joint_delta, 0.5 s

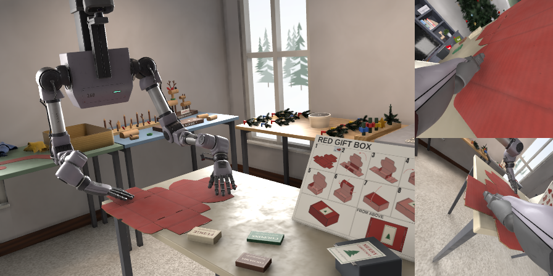R joints -7 -1 109 43 -90 -73, 364 -135 735, 4 13 -99, 22 97 14, 29, tips 55 104 74, 30 142 98, 5 154 101, -20 147 96, -44 123 85. L joints 10 14 85 39 -57 -38, 547 301 736, 12 -6 -99, -86 50 -14, 29, tips 56 -104 74, 30 -143 97, 5 -154 102, -20 -144 98, -44 -120 88. Torso joints 442. Base. Camera 1934 -520 1366, -85 48 -23, 51 86 -9

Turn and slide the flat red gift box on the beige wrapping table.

R520526510518479529495t501500500i500501499m500488510r500500500l500500500 L514483523502431472496i500500501m500507508r500500500l499498497 B500500500
